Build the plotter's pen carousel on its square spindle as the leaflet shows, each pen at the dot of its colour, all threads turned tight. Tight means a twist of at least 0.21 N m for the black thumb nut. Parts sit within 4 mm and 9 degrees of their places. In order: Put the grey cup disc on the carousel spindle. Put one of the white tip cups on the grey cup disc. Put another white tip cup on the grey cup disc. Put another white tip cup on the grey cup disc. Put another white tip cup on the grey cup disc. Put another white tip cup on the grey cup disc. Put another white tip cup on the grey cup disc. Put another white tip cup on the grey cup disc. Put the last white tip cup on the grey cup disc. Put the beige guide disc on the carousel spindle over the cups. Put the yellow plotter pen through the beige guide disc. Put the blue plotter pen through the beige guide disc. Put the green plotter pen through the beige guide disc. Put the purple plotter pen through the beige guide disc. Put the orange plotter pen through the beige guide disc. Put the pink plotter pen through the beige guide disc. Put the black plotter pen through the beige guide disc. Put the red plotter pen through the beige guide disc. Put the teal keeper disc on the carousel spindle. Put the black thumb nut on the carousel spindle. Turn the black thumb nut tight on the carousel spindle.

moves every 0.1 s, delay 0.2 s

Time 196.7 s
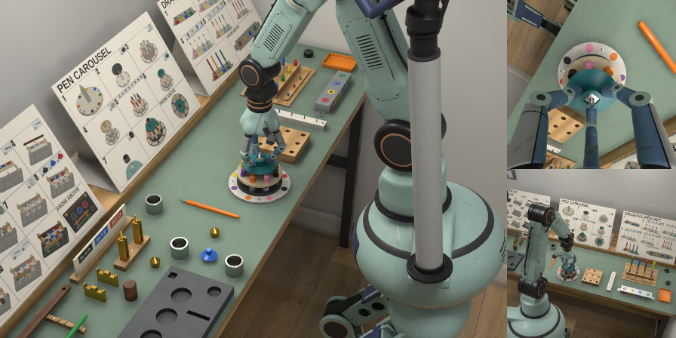C538 R503773618501600500403501523036t500474646i522513646m478512646e542637589

R500498500
R500492500t500500501i500500501
R500483500
R501472500
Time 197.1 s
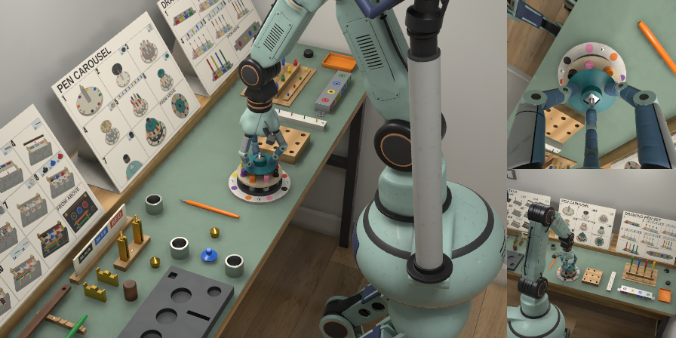C538 R503772618501600500403501523046t500469646i527515646m473515646e543637588

R501465500
R500463500
R500465500
R500472500500501500500
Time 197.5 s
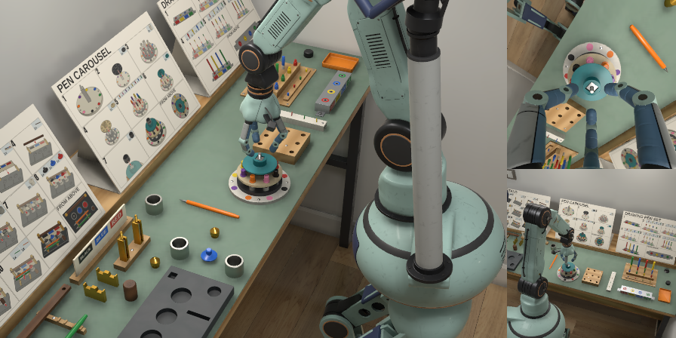C538 R503761618500600500403500523046t500469647i527515647m473515646e550633584

R500482500
R500491500
R500497500
hold
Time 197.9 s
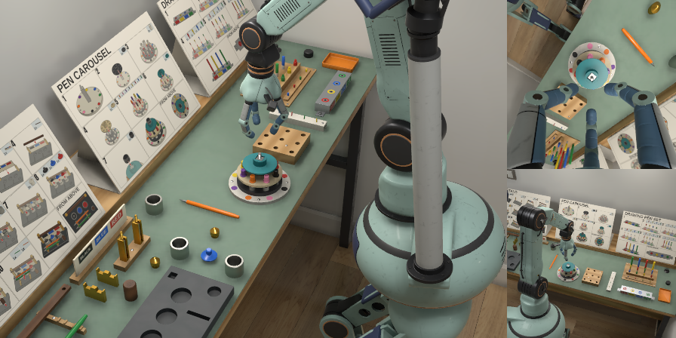C538 R503748618500600500403500524046t500469647i527515647m473515646e558630578

hold
hold
B499498500
B498494500
B498490500
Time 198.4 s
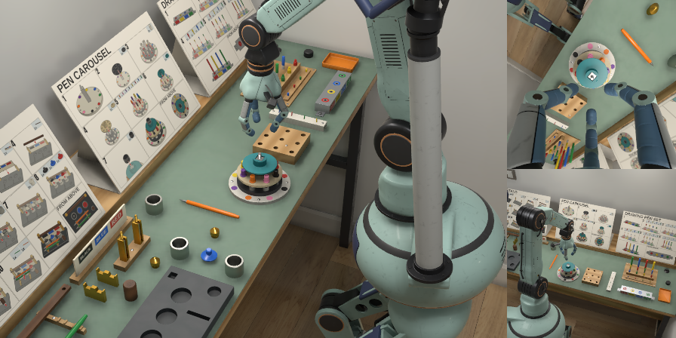C538 R503748618500600500403500524046t500469647i527515647m473515646e558630579

B497486500
B495482500
B494479500
B494476500
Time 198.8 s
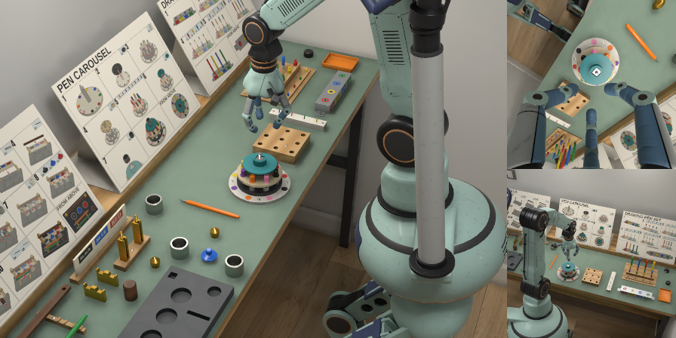C538 R505748622500600500403500524046t500469647i527515647m473515646e560630582

R500500501 B493473501
B492470501
B491468500
B491466500
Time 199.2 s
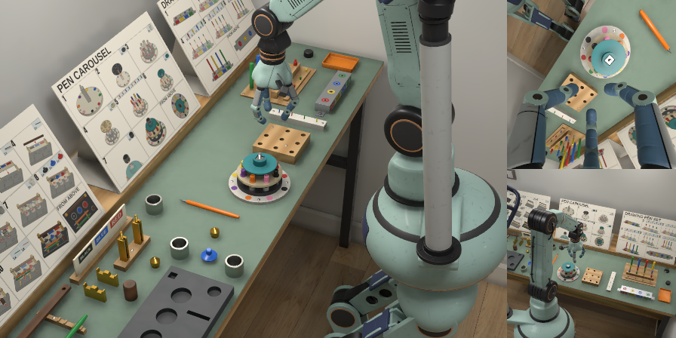C538 R512748633500600500403500524046t500469647i527515647m473515646e567630594

B491465500
B490463500
B490462500
B490461501
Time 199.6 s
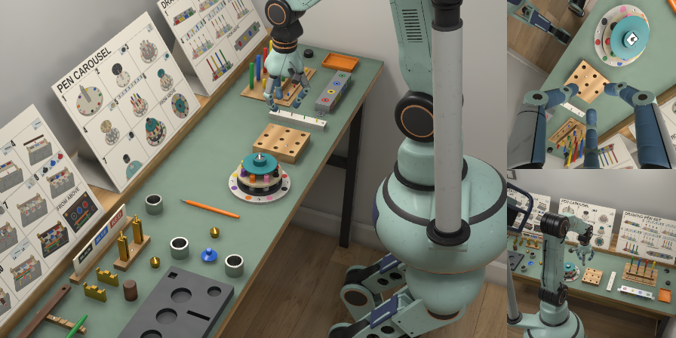C538 R518748646500600500403500524046t500469647i527515647m473515646e572630605

B490462501
B490462500
B490463500
B490463500
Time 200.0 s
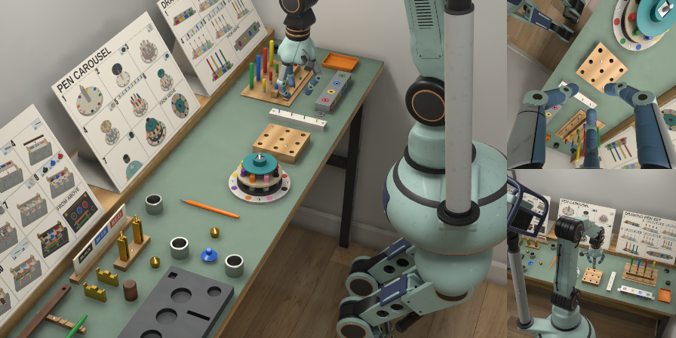C538 R527748661500600500403500524046t500469647i527515647m473515646e581630620

B491465500
B492468500
B492470501
B492472501
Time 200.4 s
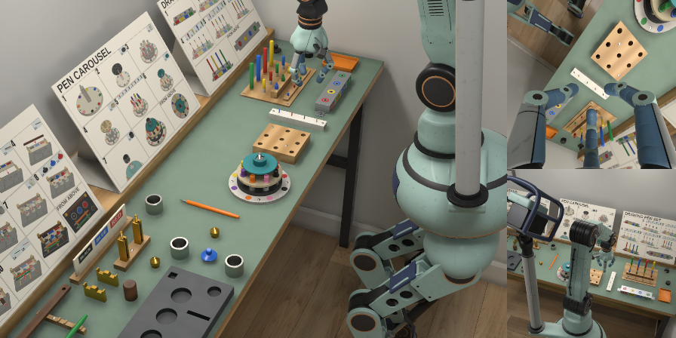C538 R535748677500600500403500524046t500469647i527515647m473515646e590630637

B493475500
B495479500
B496482500
B496486500
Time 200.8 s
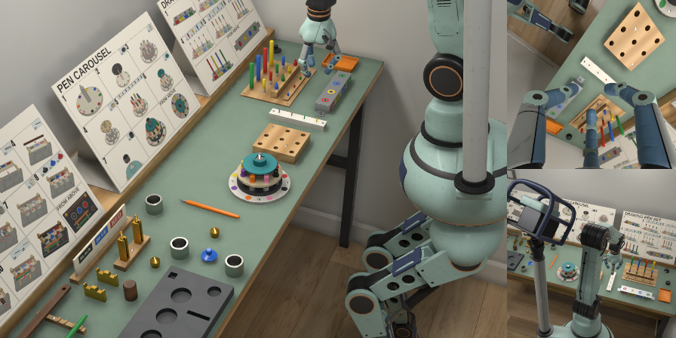C538 R541748687500600500403500523046t500469647i527515647m473515646e596630647

B497489500
B498493500
B499496500
hold
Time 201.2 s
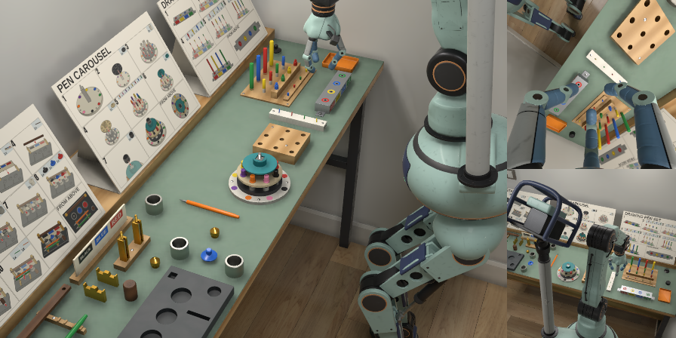C538 R543748691500600500403500523046t500469647i527515647m473515646e598630651

hold
R500500511500497500500t500502500i499499500m502499501
R500501524500494500500t500504499i495497498m504498499
R500502536500492500500t500501500i499499500m502499500
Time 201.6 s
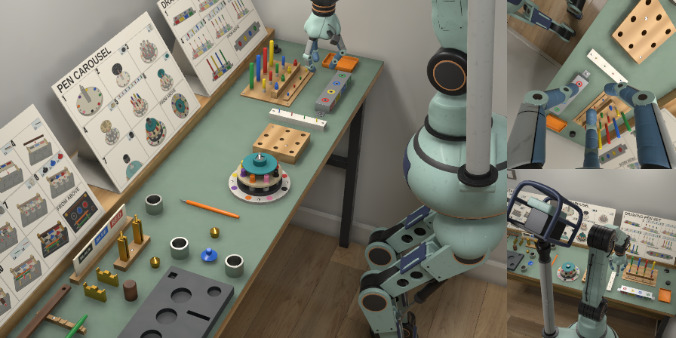C538 R543748693500600500402500522045t500470647i526515647m473515646e598630653

R499502544500490500500
R499502551500488500500t500499500
R499502553501487500500
R500501554501487500500
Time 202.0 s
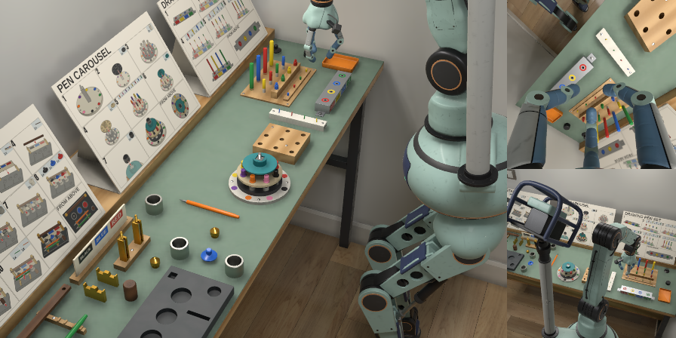C538 R543749711500600499400500507042t500471647i525514647m475514646e591634662

R500501554501487500500
R499502554501487500500
R499502553501487500500
R499502554501487500500
